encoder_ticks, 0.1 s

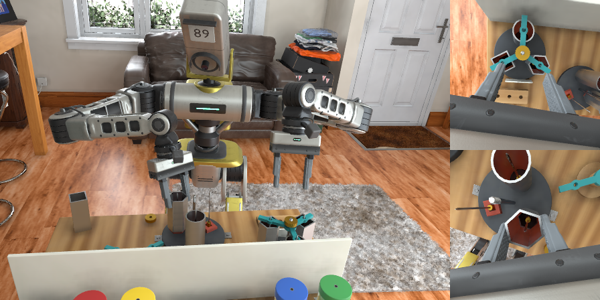R joints 89 36 -77 114 -98 87 40, 431 -67 110, 26 20 -95, 61 -80 0, 47. L joints 102 46 -75 100 -93 99 51, 496 210 217, 34 -1 -94, -3 -100 1, 60. Torso joints 297. Base. Camera 1234 11 675, -89 4 -45, 2 100 6
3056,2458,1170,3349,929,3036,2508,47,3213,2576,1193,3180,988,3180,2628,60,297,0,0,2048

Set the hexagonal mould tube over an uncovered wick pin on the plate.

3044,2460,1163,3353,915,3027,2509,36,3213,2576,1193,3180,988,3180,2628,60,297,0,0,2048
